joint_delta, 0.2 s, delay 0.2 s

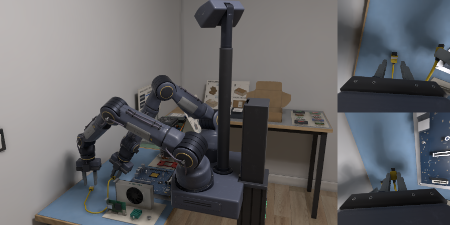R joints -56 71 -33 99 -36 8 172, 508 35 48, 48 -4 -87, -87 10 -49, 17. L joints -7 68 1 64 -28 56 -46, 600 111 38, -2 3 -100, -95 -32 1, 39. Torso joints 590. Base. Camera -231 1205 748, 34 -90 -26, -94 -35 -2

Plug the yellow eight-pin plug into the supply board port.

R500500500500500500500483 L507530495492495476502500 B500500500
